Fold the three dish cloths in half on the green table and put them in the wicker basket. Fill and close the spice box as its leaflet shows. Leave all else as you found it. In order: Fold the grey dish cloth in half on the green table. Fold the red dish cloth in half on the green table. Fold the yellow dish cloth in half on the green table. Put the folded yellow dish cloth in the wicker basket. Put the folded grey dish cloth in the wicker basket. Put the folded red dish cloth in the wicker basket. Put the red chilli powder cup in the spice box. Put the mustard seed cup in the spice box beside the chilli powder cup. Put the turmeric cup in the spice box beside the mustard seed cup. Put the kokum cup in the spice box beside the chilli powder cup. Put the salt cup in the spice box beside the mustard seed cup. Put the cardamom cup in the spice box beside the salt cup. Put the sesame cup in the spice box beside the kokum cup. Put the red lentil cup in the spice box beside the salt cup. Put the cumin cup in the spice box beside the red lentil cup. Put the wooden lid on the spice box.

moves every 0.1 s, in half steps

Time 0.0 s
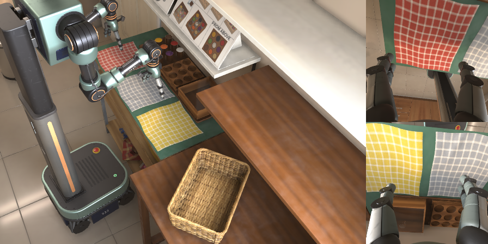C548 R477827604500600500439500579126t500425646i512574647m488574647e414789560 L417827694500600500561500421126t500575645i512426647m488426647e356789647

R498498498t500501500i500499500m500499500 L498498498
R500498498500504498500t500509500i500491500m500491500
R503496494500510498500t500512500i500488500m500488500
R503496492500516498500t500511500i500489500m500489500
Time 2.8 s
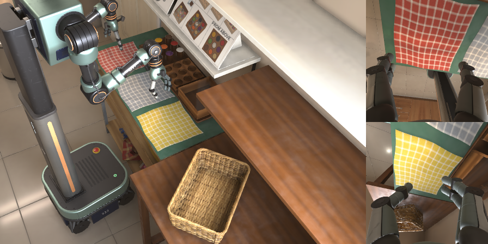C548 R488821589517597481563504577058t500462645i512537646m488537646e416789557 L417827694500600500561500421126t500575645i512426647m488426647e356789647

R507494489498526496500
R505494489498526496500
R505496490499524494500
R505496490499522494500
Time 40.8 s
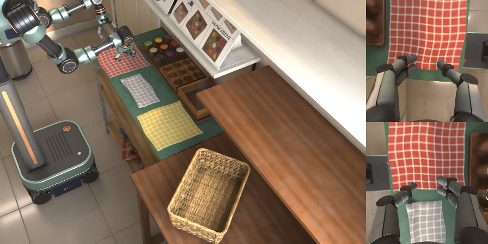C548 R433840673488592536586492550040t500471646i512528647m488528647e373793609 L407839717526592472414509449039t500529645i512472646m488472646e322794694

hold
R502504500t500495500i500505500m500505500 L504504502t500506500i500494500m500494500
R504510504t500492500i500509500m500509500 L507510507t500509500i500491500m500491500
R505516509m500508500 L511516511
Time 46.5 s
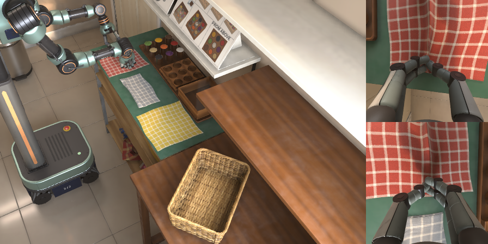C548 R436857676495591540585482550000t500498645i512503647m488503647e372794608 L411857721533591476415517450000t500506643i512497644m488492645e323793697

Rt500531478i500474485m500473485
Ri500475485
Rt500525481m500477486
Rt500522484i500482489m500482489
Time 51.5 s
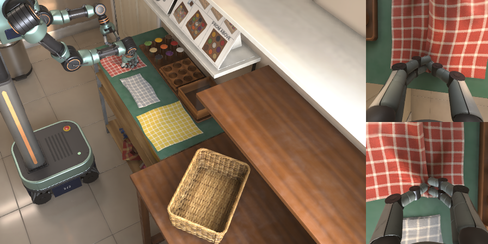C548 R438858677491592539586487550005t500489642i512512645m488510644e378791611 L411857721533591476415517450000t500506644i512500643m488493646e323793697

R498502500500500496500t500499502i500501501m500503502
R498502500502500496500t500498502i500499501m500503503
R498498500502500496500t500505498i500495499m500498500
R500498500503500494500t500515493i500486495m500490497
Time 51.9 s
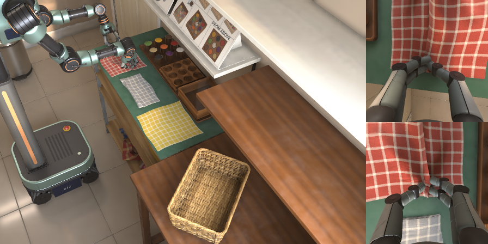C548 R438858677493592540585485550006t500488644i512512646m488510645e376792610 L411857721533591476415517450000t500506644i512500643m488493646e323793697

R500498500t500519490i500484493m500487494
Rt500509496i500492497m500492497
Rt500501500i500501501m500497499
R498498498t500497502i500505503m500499501
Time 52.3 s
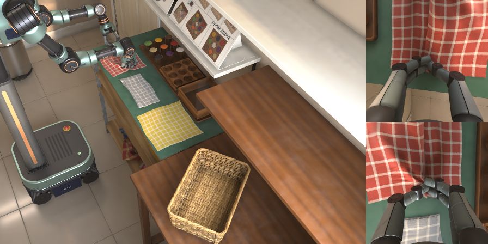C548 R438858677495591540585483550000t500496641i512503642m488508644e375793610 L412857721533591476415517450000t500506644i512500643m488493646e323793697

Rt500498501
Rt500499501
Rt500502500i500500501m500497499
R498498500t500506498i500496499m500494498
Rt500508497i500494498m500492497
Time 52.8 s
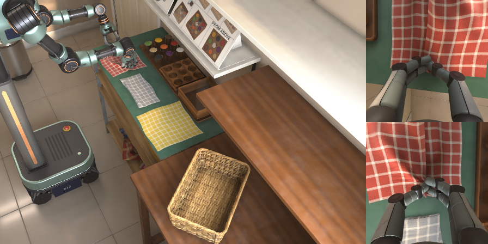C548 R438857677495591540585483550000t500495642i512504644m488508645e375793610 L412857721533591476415517450000t500506644i512500643m488493646e323793697

Rt500508497i500494498m500491497
hold
Rt500508496m500490496
Rt500509496i500496498
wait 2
R498492498i500496498 L500492500
R500484500 L500484500
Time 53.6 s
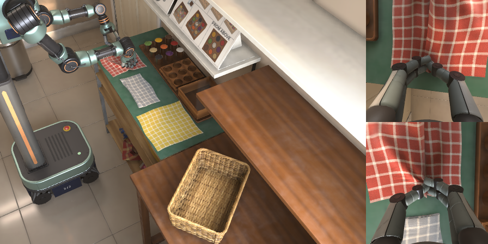C548 R438857677495591540585483550000t500497643i512502643m488508646e375793610 L412857721533591476415517450000t500506644i512500643m488493646e323793697

R502480500m500489496 L500480500
R502476500i500496499 L500480500
R500476500 L500476500
R502476500i500495498 L502476500
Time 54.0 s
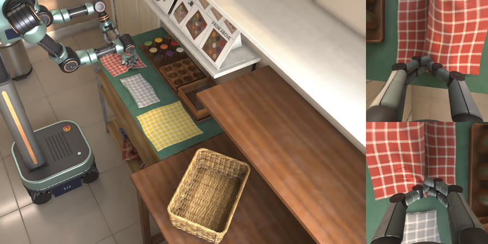C548 R438852677495591540585483550000t500496643i512501644m488507646e374793610 L412852721533591476415517450000t500506644i512500643m488493646e323793697

R502476500t500509495 L502476500
R504474502 L504474500
R504474502 L504474502
R506472501 L506472503
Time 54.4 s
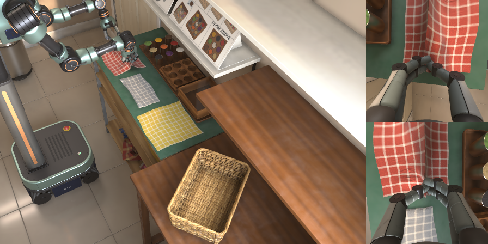C548 R439847678495591540585483550000t500496643i512501644m488507646e375792611 L413847721533591476415517450000t500506644i512500643m488493646e324792697

R508472499502500498500 L508472501502500498500
R508472499 L510472499
R510470499 L510472499
R512470501 L512472501
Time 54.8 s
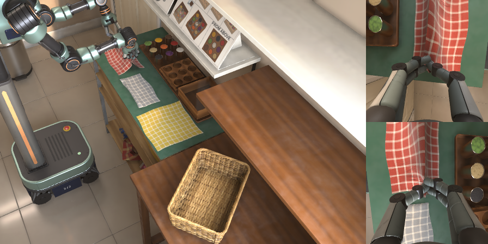C548 R442841678496591541585482550000t500496643i512501644m488507646e377792611 L416841722533591476415518451000t500506644i512500643m488493646e326791697

R514470502 L514470504
R514470502 L516470504500500498500
R514470504500500498500 L516470504
R514468504 L516468504
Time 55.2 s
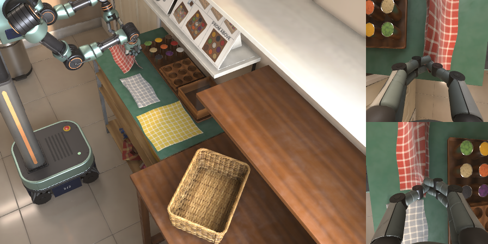C548 R445835679496591541585481550000t500496643i512501644m488507646e380790612 L420835723534591477415519451000t500506644i512500643m488493646e329790698

R515466506 L515468508
R521466510 L519466510
R525464515502500498500 L523464515500500498500
R525464515 L527464515
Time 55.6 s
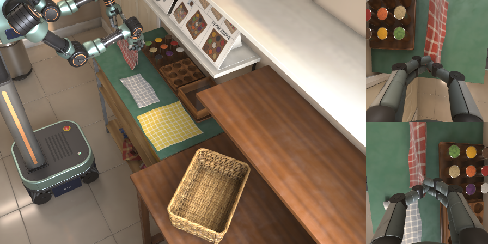C548 R450828682497591542585480550000t500496643i512501644m488507646e384787614 L424828725535591477415520451000t500506644i512500643m488493646e334786701

R523466515 L525466515
R523468515 L523466515502500498500
R521470512 L519472512
R515476508500500498500 L515478510
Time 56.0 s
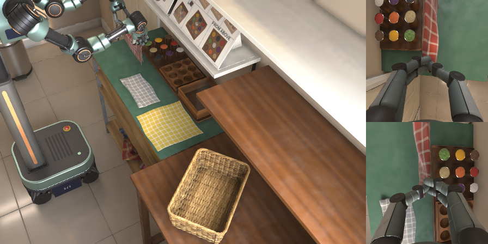C548 R455822685497591542584480550000t500496643i512501644m488507646e390782617 L429822728535591477415520451000t500506644i512500643m488493646e339782704

hold
R496498500502500498500 L496496498502500498500
R483512492502500496500 L483510490502500496500
R473520485502500496500 L473520485
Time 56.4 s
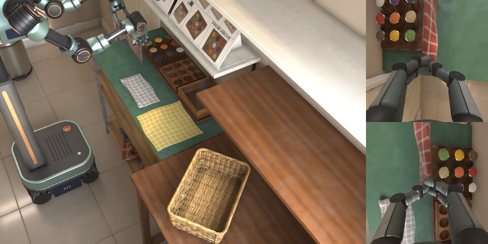C548 R454823684499590543584478549000t500496643i512501644m488507646e389783617 L428823728536591478416522451000t500506644i512500643m488493646e338783704

R468524482502500496500 L468526480502500496500
R468528480502500496500 L468528480503500494500
R470528483503500494500 L470526483503500494500
R474524483503500494500 L473524485502500496500
